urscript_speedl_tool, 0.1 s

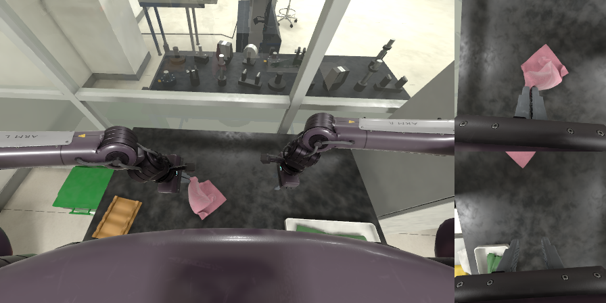R 184 600 243, -11 99 0, 4 0 100, 37. L -146 569 239, 25 94 22, -3 24 -97, 2. Base. Head 0 58. Camera 1622, 0 85 53, 100 0 0

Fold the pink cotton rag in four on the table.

speedl(in_tool([0.068, -0.001, 0.048, 0.00, -0.15, -0.01]), a=5) # right
rq_move(170) # right
speedl(in_tool([-0.092, 0.014, 0.077, -0.09, 0.07, -0.04]), a=5) # left
rq_move(255) # left
set_base([0.000, 0.000, 0.00])
set_head([0.00, 0.00])
